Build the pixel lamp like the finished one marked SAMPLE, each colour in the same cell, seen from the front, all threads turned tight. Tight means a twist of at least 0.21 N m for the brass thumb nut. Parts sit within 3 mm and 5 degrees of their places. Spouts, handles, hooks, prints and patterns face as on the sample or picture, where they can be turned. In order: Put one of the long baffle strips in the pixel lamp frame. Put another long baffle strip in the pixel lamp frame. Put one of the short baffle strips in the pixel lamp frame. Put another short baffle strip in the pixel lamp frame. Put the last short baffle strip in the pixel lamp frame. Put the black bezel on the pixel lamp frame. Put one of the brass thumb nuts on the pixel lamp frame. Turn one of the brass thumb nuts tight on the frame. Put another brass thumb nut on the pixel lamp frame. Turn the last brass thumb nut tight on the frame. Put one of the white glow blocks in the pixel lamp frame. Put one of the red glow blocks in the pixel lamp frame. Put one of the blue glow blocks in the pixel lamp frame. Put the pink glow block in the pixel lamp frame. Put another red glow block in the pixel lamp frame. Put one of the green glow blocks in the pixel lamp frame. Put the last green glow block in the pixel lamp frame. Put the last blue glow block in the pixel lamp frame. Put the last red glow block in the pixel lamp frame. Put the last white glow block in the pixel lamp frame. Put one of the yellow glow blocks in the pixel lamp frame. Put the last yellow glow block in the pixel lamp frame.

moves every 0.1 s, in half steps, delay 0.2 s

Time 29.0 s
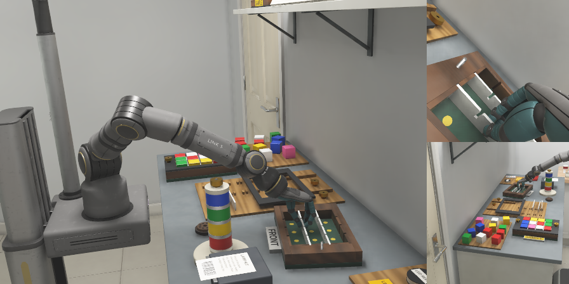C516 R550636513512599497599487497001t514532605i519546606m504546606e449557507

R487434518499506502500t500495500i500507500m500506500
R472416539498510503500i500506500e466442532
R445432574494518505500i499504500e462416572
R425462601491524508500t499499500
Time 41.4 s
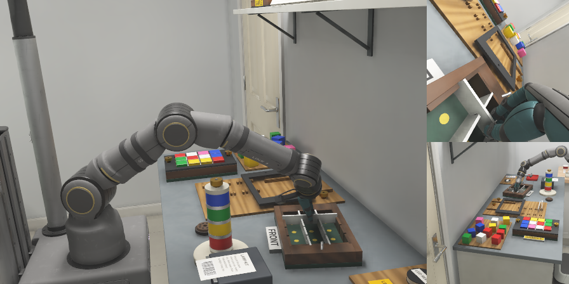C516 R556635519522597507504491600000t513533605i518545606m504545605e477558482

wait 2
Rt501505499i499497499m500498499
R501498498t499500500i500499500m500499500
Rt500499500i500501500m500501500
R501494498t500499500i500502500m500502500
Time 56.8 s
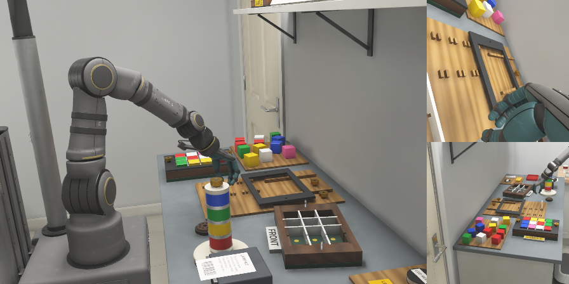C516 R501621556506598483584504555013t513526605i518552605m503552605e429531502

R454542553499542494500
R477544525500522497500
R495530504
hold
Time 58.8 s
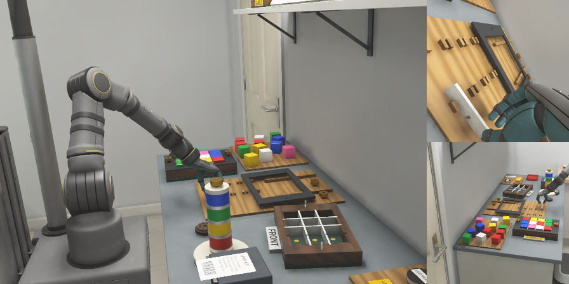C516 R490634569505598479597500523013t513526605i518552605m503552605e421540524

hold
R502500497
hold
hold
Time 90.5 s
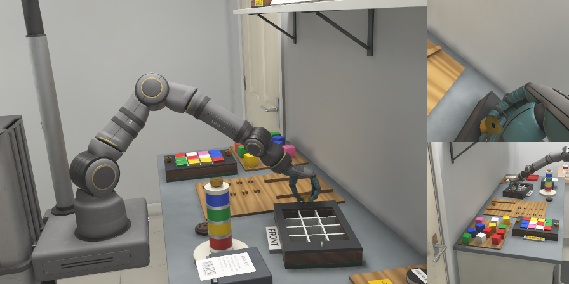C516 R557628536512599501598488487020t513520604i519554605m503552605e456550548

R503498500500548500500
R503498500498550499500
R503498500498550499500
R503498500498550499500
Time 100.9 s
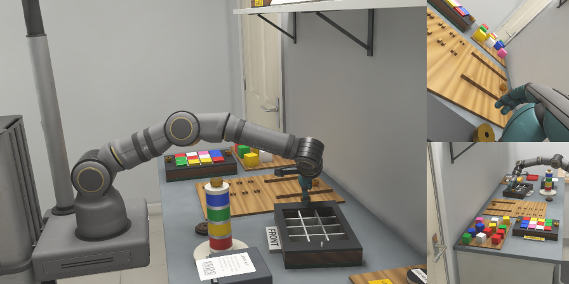C516 R557627539503599515522485596065t513500604i518577605m503577605e478569520

Rt500501500
R498500499497500500500
hold
R500498500
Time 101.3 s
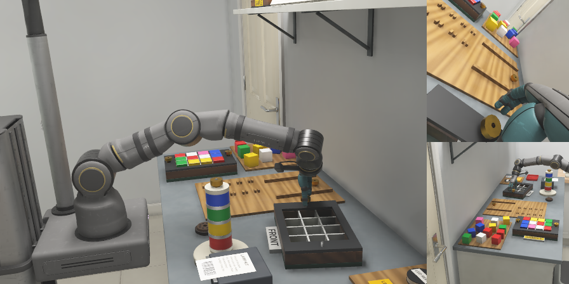C516 R557629536500600500523500597063t513501605i518577605m503577605e478569522

hold
hold
R502496504511500498500
R503492510522500494500
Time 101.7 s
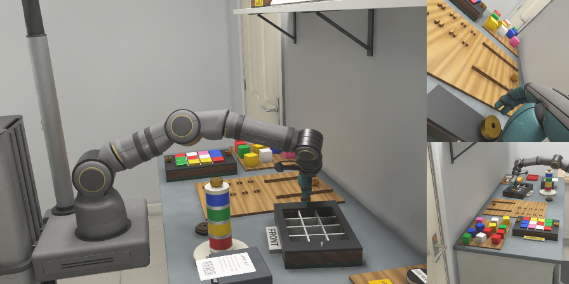C516 R557628536500600500523500597062t513502605i518577605m503577605e478569523

R503488512530500493500
R505488514533500492500
R504488515533500492500
R504490515532500494500
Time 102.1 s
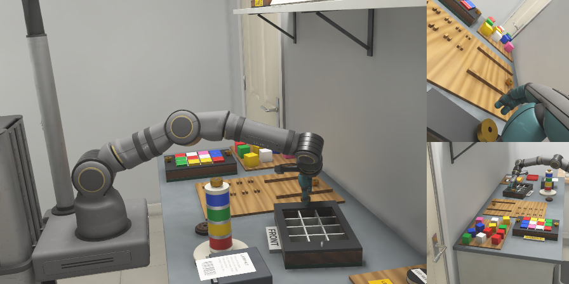C516 R557627538503599510522489597062t513502605i518577605m503577605e478569521

R491492516521500495500
R481498519511500498500
R479500525t500504500
R486500532t502506501
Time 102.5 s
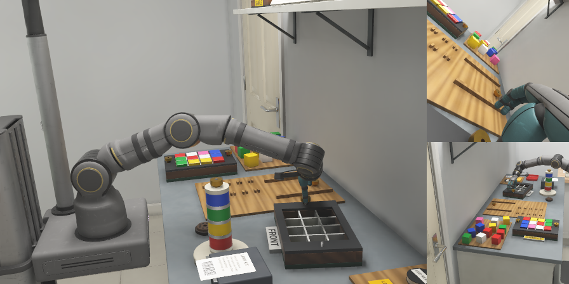C516 R558626541506596529522471593066t512499604i518577605m503577605e478569517

R499500534t502508501
R513500532t501509501
R523500522t498510501
R532500511t496509500
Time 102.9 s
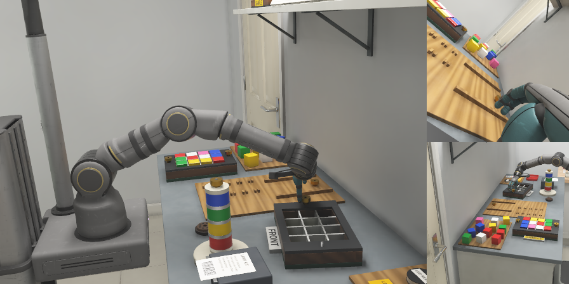C516 R555625546507595530522469593068t515496604i518577605m503577605e476565519

R535500496t494506500
R533502485t493502499
R525502476t495499500
R511500471t497496500
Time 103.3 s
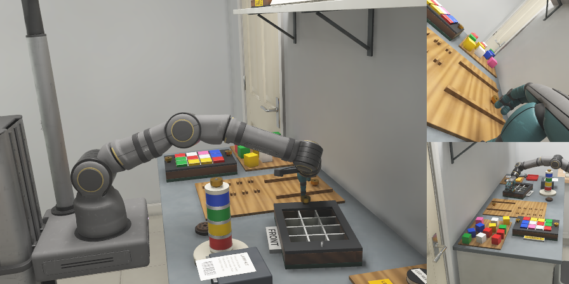C516 R560625549507595530522469593056t515508605i518577605m503577605e478571519

R500498470t500495500
R487498473t502495500
R477500481t503495500
R468500489t503496500
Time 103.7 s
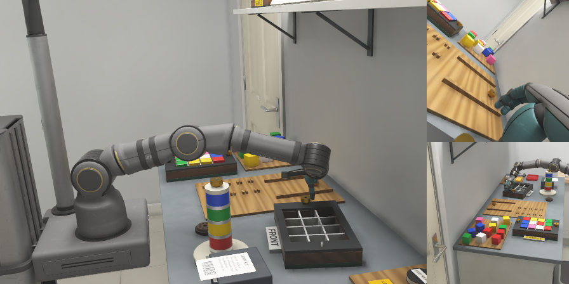C516 R563626544507595530522470593058t510506605i518577605m503577605e480577516

R464500501t505495500
R465500514t507497500
R474498525t509500501e485466524
R483498533t508503501
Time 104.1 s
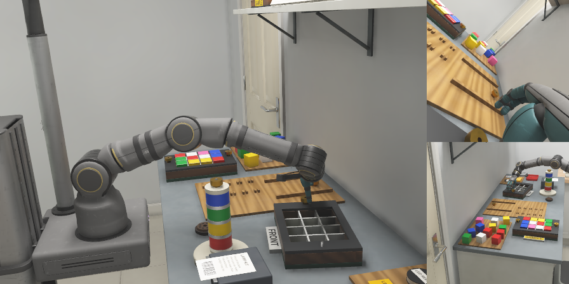C516 R558626541507595530521469593064t507500604i518577605m503577605e478570516

R499500534t506506501
R513500529t502507501
R523500519t500506500
R530500510t497505500
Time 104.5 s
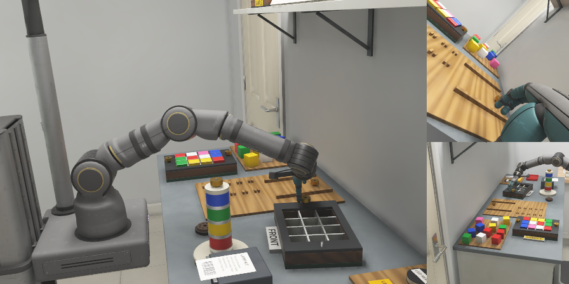C516 R555626546507595530522469593066t517498604i518577605m503577605e476565520

R534500498t495503500
R533500485t493500500
R526502475t491498500
R514502468t491495499
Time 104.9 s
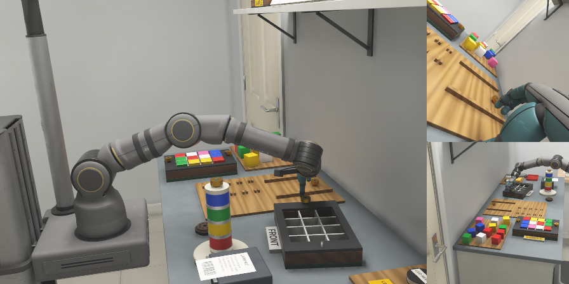C516 R559626549506595530522470593058t520506605i518577605m503577605e478571520

R501502466t493493499
R488502469t496492499
R477500478t499493499
R468500489
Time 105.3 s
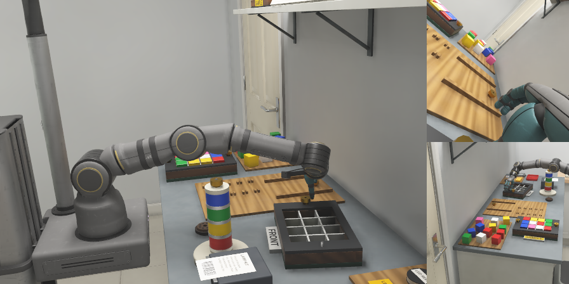C516 R563626544507595530522470593058t510506604i518577605m503577605e480577517

R466498502t502497500
R468498513t503499501
R475498524t506501501
R485500531t508503501
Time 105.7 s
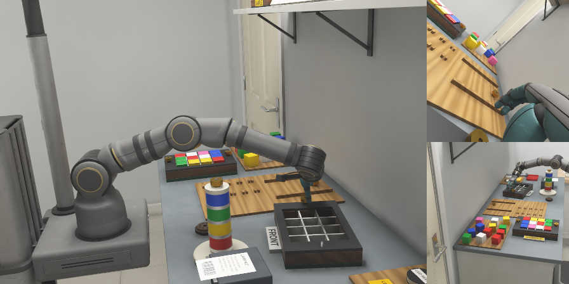C516 R558626541507595530522469593065t506499603i518577605m503577605e478570517

R499500534t508506501
R512500534t505508501
R525500523t501508501
R532500511t498508501
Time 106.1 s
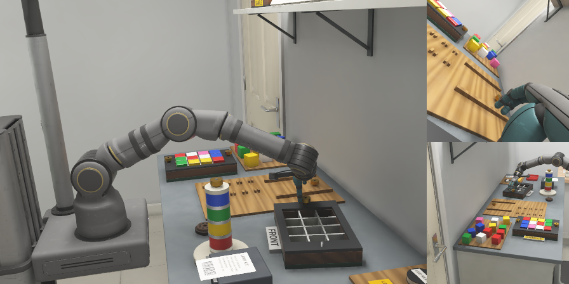C516 R555626546507595530522470593068t515496604i518577605m503577605e476565519

R535500496t495507501
R533500485t493504500
R526502475t492500500
R515502469t492496499
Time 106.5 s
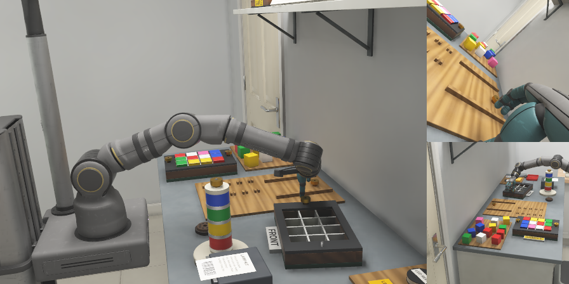C516 R559626549506595530522470593058t519506605i518577605m503577605e478571519

R502502467t494494499
R490500470t497493499
R475500479t499493499
R469500487t501495500
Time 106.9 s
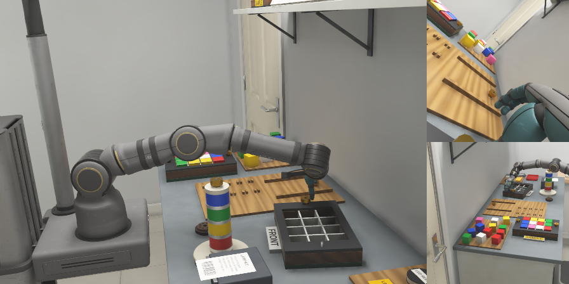C516 R563626544507595530522470593057t510507605i518577605m503577605e480577516

R476502489489500502500t503496500
R484504488478500506500t506497501
R492508487470500507500t507500501
R493508485467500508500t504502500
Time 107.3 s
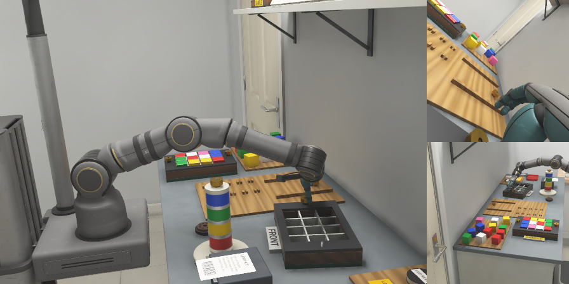C516 R559626541507596529522470593064t506500604i518577605m503577605e478570516

R495510484467500508500t501503500
R495508484468500506500
R498506489478500506500
hold
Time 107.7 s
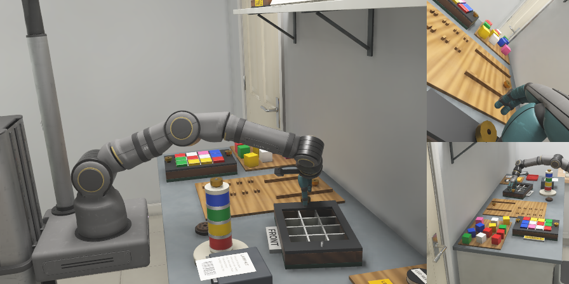C516 R557628538502599510522490597063t513501604i518577605m503577605e478569520

hold
hold
hold
R501496506511500496500e499496502
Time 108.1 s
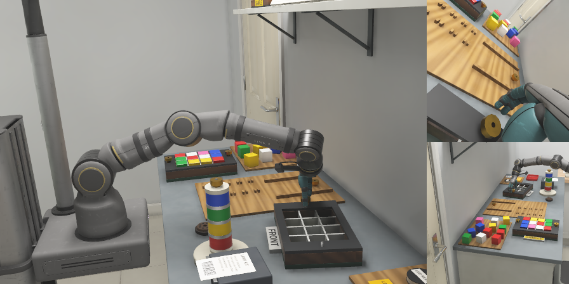C516 R557629536499600500523500597062t513502604i518577605m503577605e478570522

R502492511522500494500
R502488514530500493500
R505488514533500492500
R505490514533500492500
R502492514532500494500
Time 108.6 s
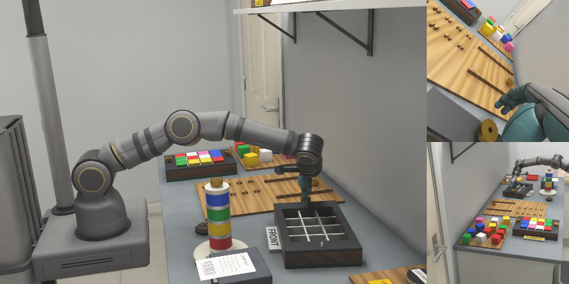C516 R557628538502599510522489597062t513502604i518577605m503577605e478569521

R491494516522500497500
R481496519
R481498526
R486500532501500498500t503505501
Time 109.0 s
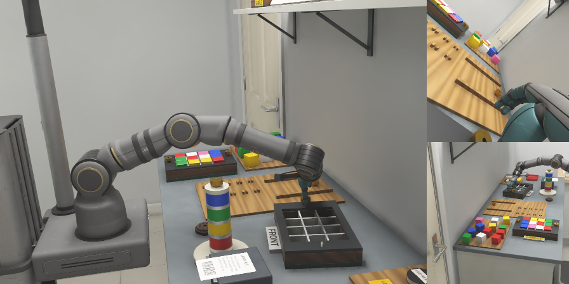C516 R557626541506596529522471593065t512499604i518577605m503577605e478569517

R498500536t503506501
R513500532t500508501
R525500523t498509501
R532500511
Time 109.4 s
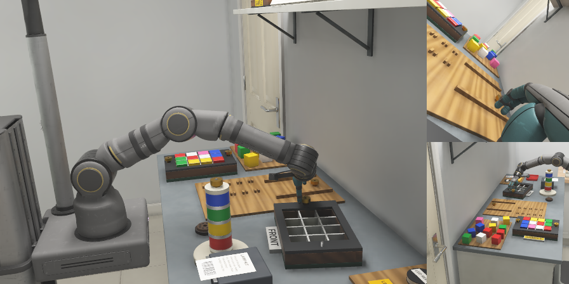C516 R555626546507595530522469593067t515497604i518577605m503577605e476565519

R535500496t494505500
R533502485t493501500
R526502475
R514502468t496496499
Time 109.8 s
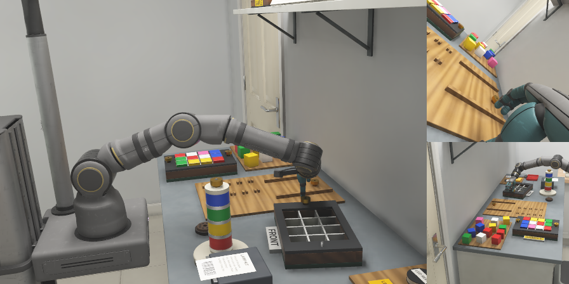C516 R559626549507595530522469593057t517507605i518577605m503577605e478571519

R502500460t498495499
R494500458t500495499
R478498466t502495500
R465498477497500500500t502497500
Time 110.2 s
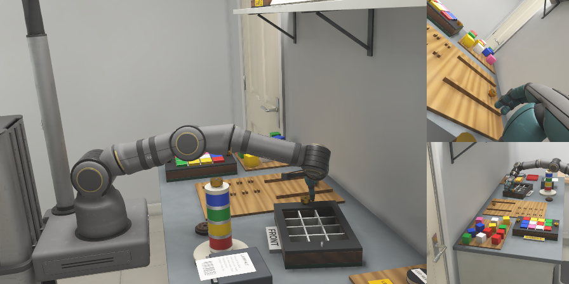C516 R563626544507595530522469593058t510506604i518577605m503577605e480577516

R467502488488500503500t502499500
R480506493478500506500
R492508494470500507500
R498508496467500508500
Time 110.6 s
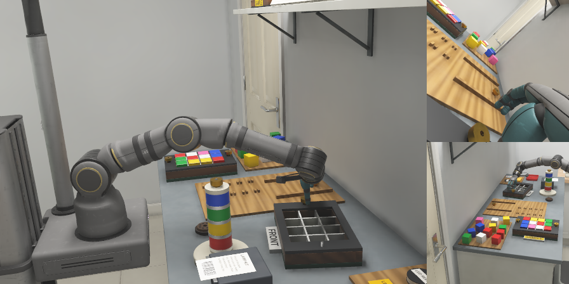C516 R558626539507596528522471593062t512502604i518577605m503577605e478570516

R498508493467500508500
R498508493470500507500
R499506494479500505500
R500504497489500502500
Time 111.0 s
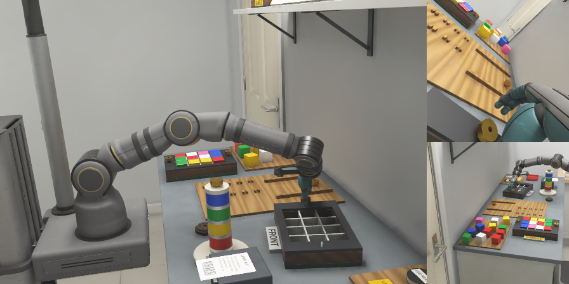C516 R557628537502600510523490597062t512502604i518577605m503577605e477569520

hold
hold
hold
Rt500506500i500496500m500495500
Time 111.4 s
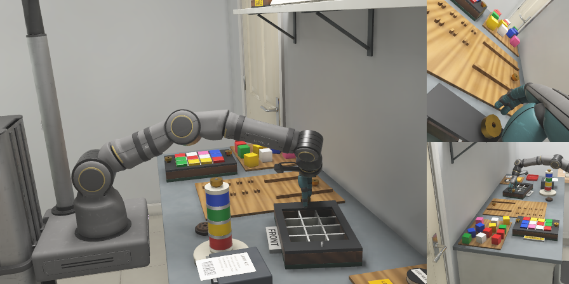C516 R557629536500600500523500597062t512502604i518577605m503577605e478569522

hold
Rt500506500i500496500m500495500
Rt500505500i500496500m500495500
Rt500505500i500496500m500495500
Rt500505500i500495500m500495500
